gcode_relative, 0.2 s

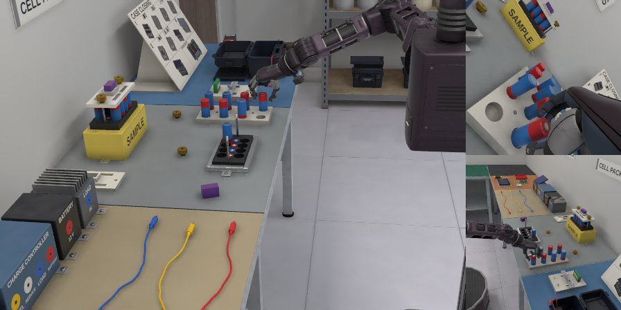R 501 -461 839, 22 -24 -95, 98 2 22, 35, tips 12 15 104, 20 63 105, 5 63 105, -8 33 55, -18 33 50. Base. Camera 241 1275 1562, 18 -87 -46, -98 -18 -5

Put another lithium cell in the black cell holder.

G91 G1 X1.3 Y0.5 Z0.3
